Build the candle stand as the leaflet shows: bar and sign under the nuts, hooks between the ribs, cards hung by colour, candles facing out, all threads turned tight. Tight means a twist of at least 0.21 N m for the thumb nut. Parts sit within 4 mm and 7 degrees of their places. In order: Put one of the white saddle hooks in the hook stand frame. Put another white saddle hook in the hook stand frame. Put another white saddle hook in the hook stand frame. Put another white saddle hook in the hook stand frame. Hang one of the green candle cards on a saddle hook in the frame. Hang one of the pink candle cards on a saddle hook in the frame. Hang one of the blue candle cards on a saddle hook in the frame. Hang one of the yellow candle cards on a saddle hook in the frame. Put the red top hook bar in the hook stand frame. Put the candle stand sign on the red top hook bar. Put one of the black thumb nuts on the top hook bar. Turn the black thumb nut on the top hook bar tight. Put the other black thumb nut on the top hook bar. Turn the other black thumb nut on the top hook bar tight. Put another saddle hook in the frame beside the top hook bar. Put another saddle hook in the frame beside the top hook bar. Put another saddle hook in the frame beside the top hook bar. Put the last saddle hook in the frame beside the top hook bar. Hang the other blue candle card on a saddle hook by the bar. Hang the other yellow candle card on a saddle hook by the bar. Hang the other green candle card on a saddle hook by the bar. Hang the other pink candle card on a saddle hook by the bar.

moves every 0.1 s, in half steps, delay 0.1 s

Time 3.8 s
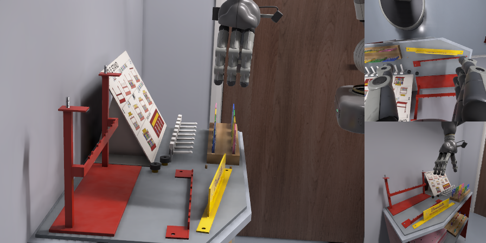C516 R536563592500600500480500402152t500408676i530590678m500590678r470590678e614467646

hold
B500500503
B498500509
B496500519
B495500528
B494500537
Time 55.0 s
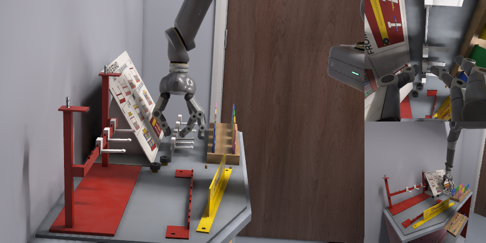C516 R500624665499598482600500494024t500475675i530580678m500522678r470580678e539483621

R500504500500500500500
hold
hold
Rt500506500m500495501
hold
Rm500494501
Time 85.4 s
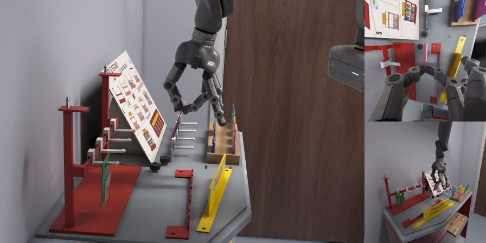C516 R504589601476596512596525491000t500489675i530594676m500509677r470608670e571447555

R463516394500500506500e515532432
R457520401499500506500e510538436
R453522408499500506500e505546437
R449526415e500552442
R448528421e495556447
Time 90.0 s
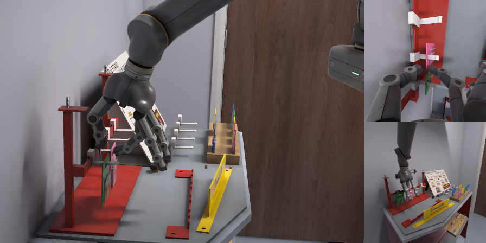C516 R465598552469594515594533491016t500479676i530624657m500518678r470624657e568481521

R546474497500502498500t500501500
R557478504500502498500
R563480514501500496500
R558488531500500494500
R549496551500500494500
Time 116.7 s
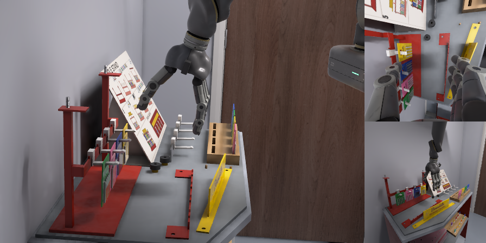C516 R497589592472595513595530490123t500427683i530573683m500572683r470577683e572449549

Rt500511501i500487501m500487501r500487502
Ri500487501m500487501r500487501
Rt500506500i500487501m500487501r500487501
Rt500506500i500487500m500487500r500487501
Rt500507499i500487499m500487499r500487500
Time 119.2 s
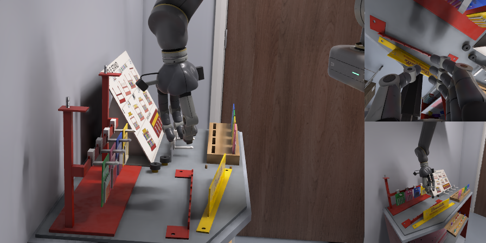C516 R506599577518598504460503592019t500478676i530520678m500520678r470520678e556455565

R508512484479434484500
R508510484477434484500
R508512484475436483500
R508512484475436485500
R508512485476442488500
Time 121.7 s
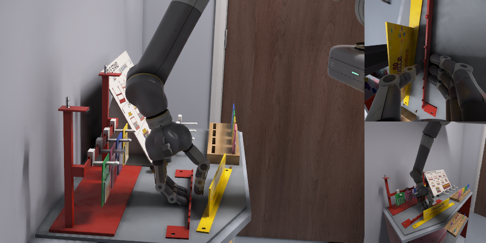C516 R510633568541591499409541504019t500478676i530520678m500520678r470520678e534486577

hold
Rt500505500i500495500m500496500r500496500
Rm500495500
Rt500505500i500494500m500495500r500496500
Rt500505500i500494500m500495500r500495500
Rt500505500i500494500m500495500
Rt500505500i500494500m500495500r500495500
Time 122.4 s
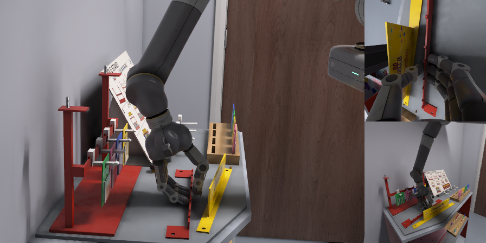C516 R510633568541591499409541504009t500483676i530514678m500515678r470516678e534486577

Rt500505500i500497500m500494500r500495500
Rt500500499i500499499m500494499r500495500
R500500500t500500499m500500499r500498500
Rt500509497i500494498m500496498r500497499
Rt500517493i500491497m500493497r500495497
Rt500522490i500488496m500490496r500492496
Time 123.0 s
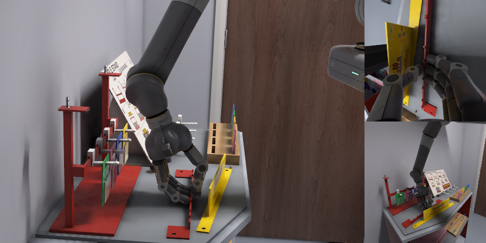C516 R510633568541591499409541504002t500485676i530510678m500510678r470511678e534486577

R500498500r500491496
R500486500
R500472500i500489495m500490496
R500464500t500519491
R500466500
R500478500
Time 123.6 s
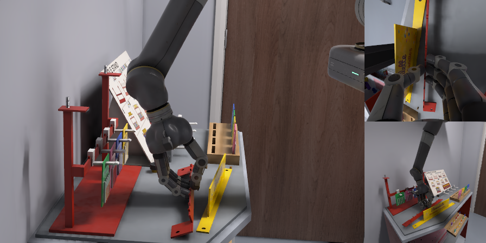C516 R510628568541591498409541504000t500489675i530510678m500510678r470511678e535482577

R500492500t500516492i500488494m500489495r500489495
hold
hold
R502480500500500502500
R502458500500500506500
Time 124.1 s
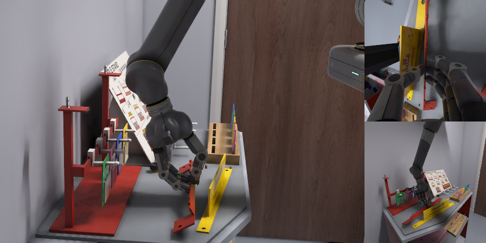C516 R510625568541591499409541504000t500489675i530510678m500510678r470511678e536480577

R500430500501500513500
R500406498500500516500
R499390498499500518500
R496384499501502519500
R479386501502502517500
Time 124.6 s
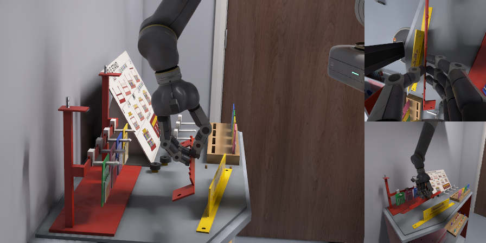C516 R509605568529596498404529504000t500489675i530510678m500510678r470511678e549460578

R463392501502500517500
R442402502502500515500
R429410503500502515500
R423414503500502515500
R422416505500500515500t500515493i500487494
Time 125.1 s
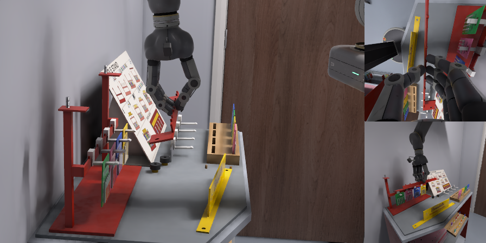C516 R497576568512599499401512506000t500489675i530510678m500510678r470511678e564444579

R427420502501500513500
R433430504501502511500
R431450503500500508500
R426468506500500506500
R418486506
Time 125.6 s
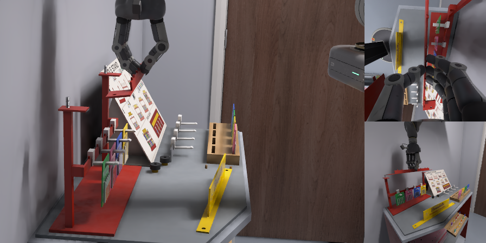C516 R477556569501600500400501506000t500489675i530509678m500510678r470511678e564444580

R416498506
R433504504500500502500
R454504503
R479498501
R496498501r500488494
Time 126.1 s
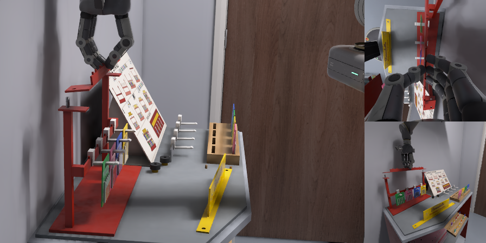C516 R457556571500600500400500507000t500489675i530509678m500510678r470511678e551456580

hold
hold
hold
hold
hold
R500500498501500504500t500514494
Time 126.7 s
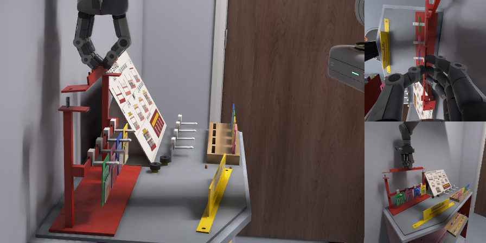C516 R457556571499600500400500507000t500489675i530510678m500510678r470511678e551457580

R502502499502500509500
R504502499501502511500
R504504499499502512500
R504504501501502513500
R504504501501502511500
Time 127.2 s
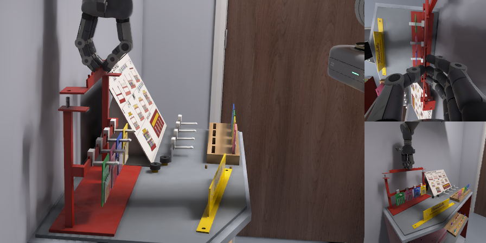C516 R457557570491600500401491508000t500489675i530509678m500510678r470511678e554453579

R502506499
R502510500
R500510500
R500506498
R500500498
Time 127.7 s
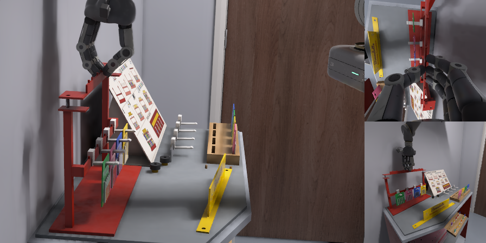C516 R457560570487599501401487508000t500489675i530509678m500510678r470511678e556451579

R500498502
R499500504
R501500502
R504500501t500514494i500486493
R502500499
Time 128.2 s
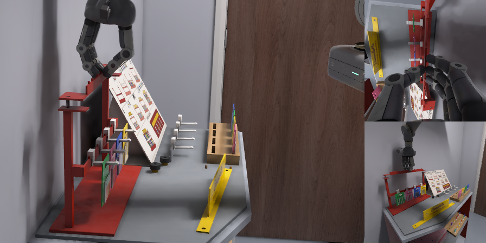C516 R457560570487599501401487508000t500489675i530509678m500510678r470511678e556451579

hold
R500502500
R500504500
R500504500
hold
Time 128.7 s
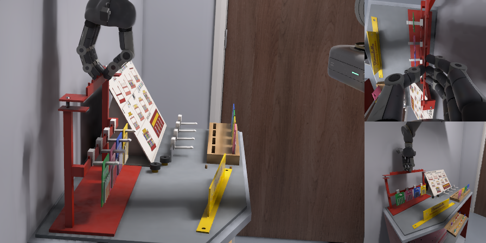C516 R457561570487599501401487508000t500489675i530509678m500510678r470511678e556452579

hold
hold
hold
R500504500
R500510500
R502514500
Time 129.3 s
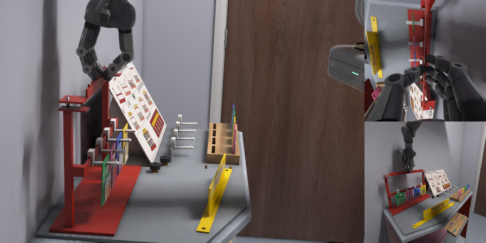C516 R457562570487599501401487508000t500489675i530509678m500510678r470511678e555452579

R502512500
R500506500
hold
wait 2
R502502500t500507498i500493497m500494498r500494498
Rt500501500i500499500m500499500r500499500
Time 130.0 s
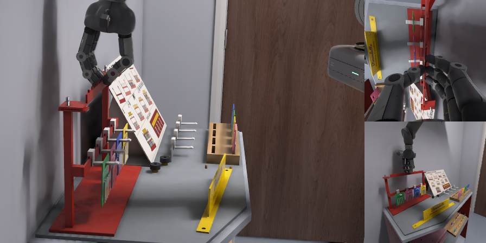C516 R457565570487599501401487508000t500489675i530509678m500510678r470511678e554453579

Rt500498500i500502500m500502500r500502500
R500500500t500497500i500503500m500503500r500503500
Rt500496499i500504499m500504499r500504499
Rt500492500i500508500m500508500r500508500
Rt500492500i500508500m500507500r500506500
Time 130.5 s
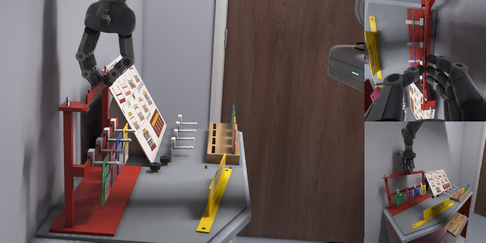C516 R457565570487599501401487508005t500485676i530512678m500513678r470514678e554453579

hold
Rt500497500
R502496500i500501500
R502482500
R504466501
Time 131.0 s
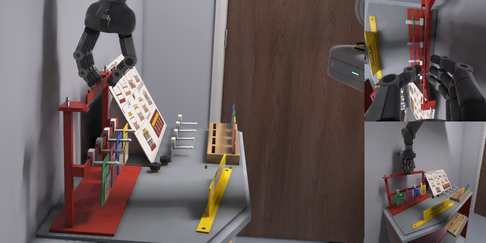C516 R457565570487599501401487508019t500478676i530520678m500520678r470520678e555453579

R508458500
R517462498
R536476497
R554488497
R580492495
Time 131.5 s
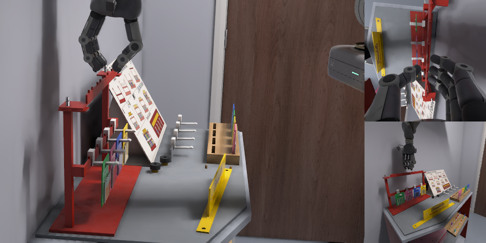C516 R462556570487599501401487508019t500478676i530520678m500520678r470520678e561447579

R600496496
R608512498500502500500
R605530502500504500500
R597550508500506498500
R590566512500506498500
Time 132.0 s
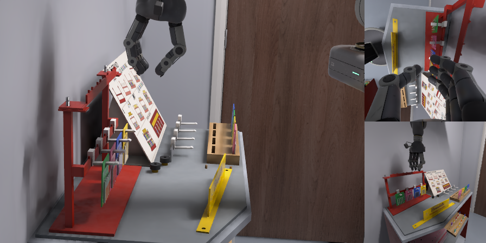C516 R488558570486599501401486510019t500478676i530520678m500520678r470520678e579435580

R587574514500506500500
R587576514500506500500
R587576514500508500500
R585574513500508500500
R575568513500506500500
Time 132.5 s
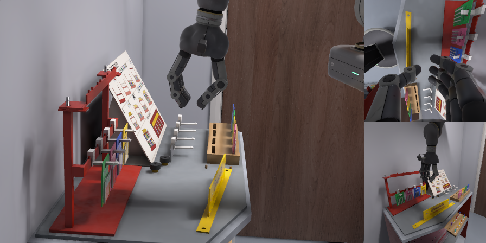C516 R513578573486599502402486516019t500478676i530520678m500520678r470520678e583432580

R563564512500504498500
R543566509500502498500
R524572504500502500500
R510584500
R502588500
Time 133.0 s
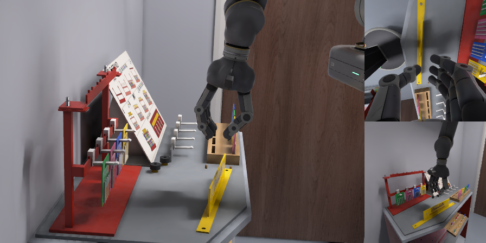C516 R527598576486599503403486519019t500478676i530520678m500520678r470520678e574438576

R500570500
R500548500
R502522500
R500506500
hold
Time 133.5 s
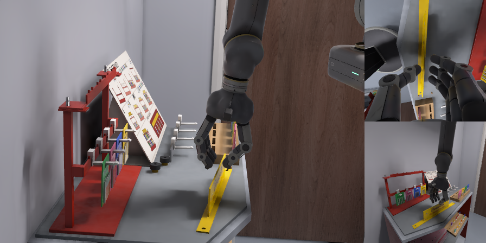C516 R528614576486599503403486520019t500478676i530520678m500520678r470520678e559449573

hold
hold
R498516500
R499532498500502500500
R499538498
R499534498
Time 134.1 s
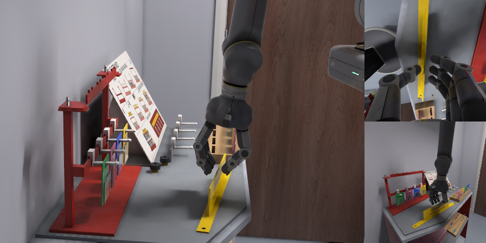C516 R527619575486599503403486521019t500478676i530520678m500520678r470520678e556452572

R500520500
hold
hold
hold
Rt500504500i500495500m500495500r500496500
Rm500494500r500495500
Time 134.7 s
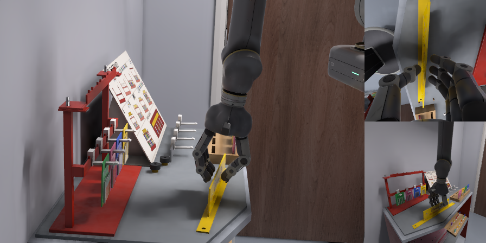C516 R527622575486599503403486521019t500478676i530520678m500520678r470520678e553456571

Rt500504500i500495500
Rt500504500i500494500m500494500r500495500
Rt500504500i500495500m500494500r500495500
Rt500504500i500494500m500494500r500495500
Rt500504500i500494499m500494499r500495500
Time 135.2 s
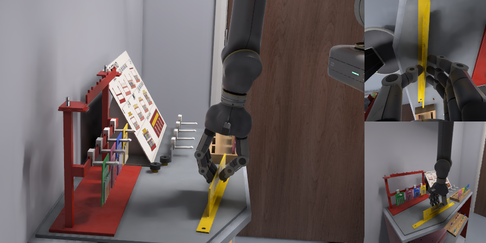C516 R527622575486599503403486521004t500484676i530512678m500511679r470512678e553456571

Rt500504500i500495500r500495500
Rt500506498i500497499m500496498r500498499
Rt500512494i500495497m500493497r500495497
R500498500t500518490i500492495m500490495r500492495
R500486500t500517491r500492496
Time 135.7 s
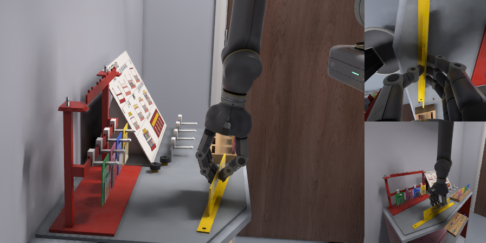C516 R527622575486599503403486521000t500486675i530509678m500509678r470509678e553456571

R500472500t500517492i500491497m500489496r500491497
R500466500i500491497m500489496r500491497
R500466500
R500480500500500498500
hold
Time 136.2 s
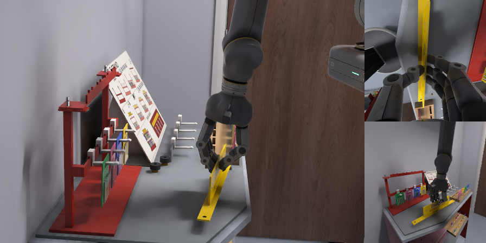C516 R527615575486599503403486521000t500487675i530508678m500508678r470509678e558451572

hold
hold
R500480500500498500500
R500456498
R501426494500496500500
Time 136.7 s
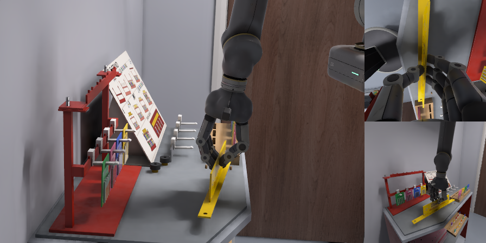C516 R527612575487599503403486520000t500487675i530508678m500508678r470509678e560449573

R500404492500494500500
R494392492500494498500
R485390492499494498500
R465396491499494498500
R444404494500494498500
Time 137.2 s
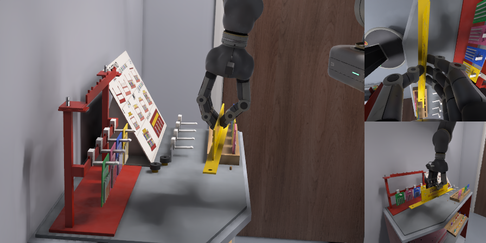C516 R525585573487599502402487515000t500487675i530508678m500508678r470508678e583433579

R421418493
R407430493500496498500
R400436496
R398436497500496500500
R400436496
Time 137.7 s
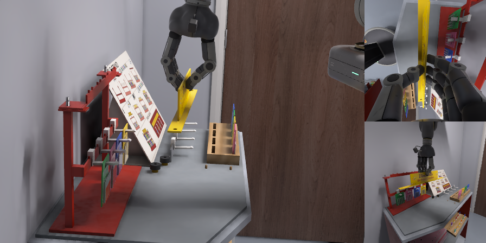C516 R502564571488599501401488511000t500487675i530508678m500508678r470508678e586431581

R400436496500496500500
R400438496
R400442497500498502500
R405452499500498502500
R407464499
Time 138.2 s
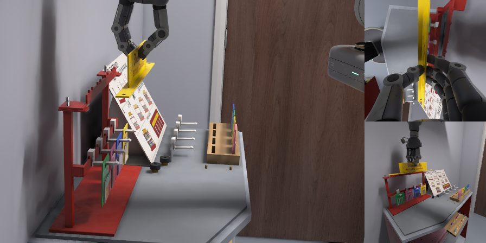C516 R474547570488599501401488508000t500487675i530508678m500508678r470508678e573437580

R404482503500498502500
R405496507
R424504508
R450504504
R477500500
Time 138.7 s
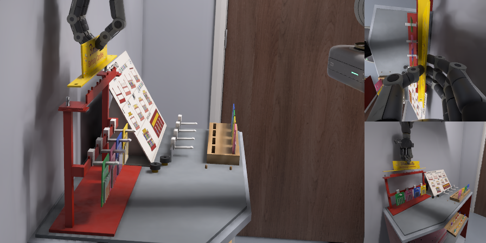C516 R451544571489599501401489507000t500487675i530508678m500508678r470508678e556452579

hold
hold
hold
hold
hold
hold
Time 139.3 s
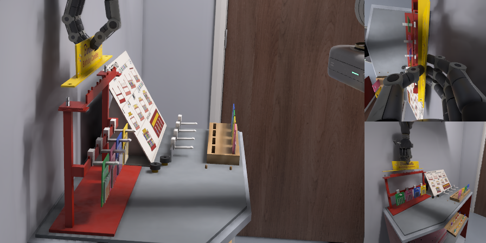C516 R449544571488599500401488507000t500487675i530508678m500508678r470508678e553454579

R500508500501500502500
R499520498501500504500
R500522498
R500518500500502502500
R500512500
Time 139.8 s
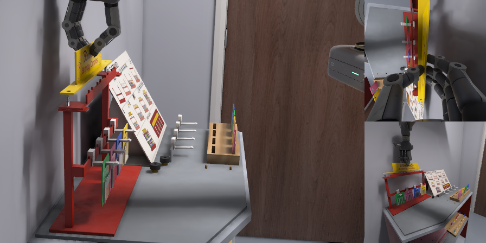C516 R449548571486599501401486507000t500487675i530508678m500508678r470508678e554454579

R500508498
hold
R500500502
R501500504
hold
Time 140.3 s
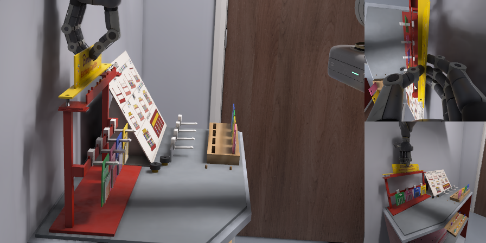C516 R449550571485599501401485507000t500487675i530508678m500508678r470508678e553454579

R502502500
hold
R500502500
R500502500
R500504500
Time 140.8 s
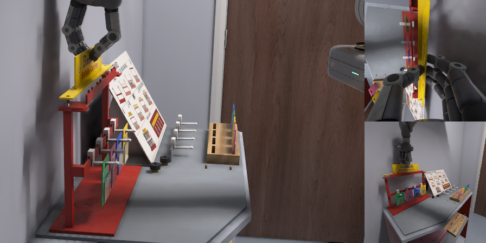C516 R449551571485599501401485507000t500487675i530508678m500508678r470509678e553454579

R500504500
R500502500
hold
hold
R500508500
R500516500
